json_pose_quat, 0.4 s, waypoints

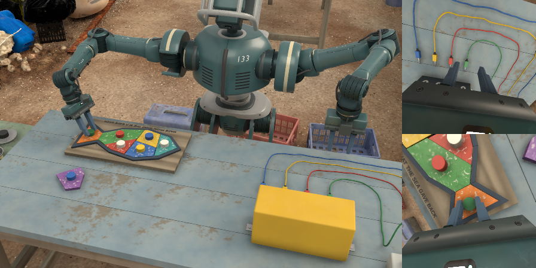R 344 -453 45, 9 36 -93, 97 -25 0, 28. L 379 410 166, 0 0 -100, 0 100 0, 44. Base. Camera 1480 287 980, -77 -22 -59, -27 96 -1
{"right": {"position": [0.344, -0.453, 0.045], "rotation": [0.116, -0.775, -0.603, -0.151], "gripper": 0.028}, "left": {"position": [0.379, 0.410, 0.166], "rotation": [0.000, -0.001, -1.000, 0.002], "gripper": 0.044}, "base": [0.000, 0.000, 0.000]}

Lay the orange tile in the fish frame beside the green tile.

{"right": {"position": [0.344, -0.453, 0.044], "rotation": [0.115, -0.775, -0.603, -0.151], "gripper": 0.044}}
